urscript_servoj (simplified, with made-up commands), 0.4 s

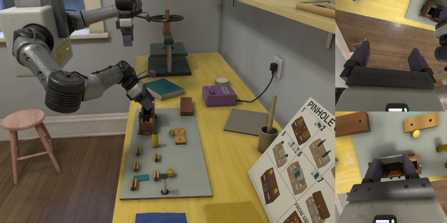R joints 71 60 -91 130 34 -75 82, 480 -253 115, 61 -4 -79, -5 -100 1, 52. L joints 99 17 -79 111 103 -99 97, 395 -10 322, 0 0 -100, 0 -100 0, 94. Torso joints 293. Base. Camera 507 -1302 607, 4 89 -46, 100 -6 -3
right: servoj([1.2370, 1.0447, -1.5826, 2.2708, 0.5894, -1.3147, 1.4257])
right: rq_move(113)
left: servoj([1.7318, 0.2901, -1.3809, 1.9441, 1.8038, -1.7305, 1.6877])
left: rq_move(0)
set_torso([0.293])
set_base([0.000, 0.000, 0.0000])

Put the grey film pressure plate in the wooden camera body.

right: servoj([1.1086, 1.0648, -1.6134, 2.3396, 0.1750, -1.3205, 1.5704])
right: rq_move(127)
set_base([0.000, 0.000, 0.0001])
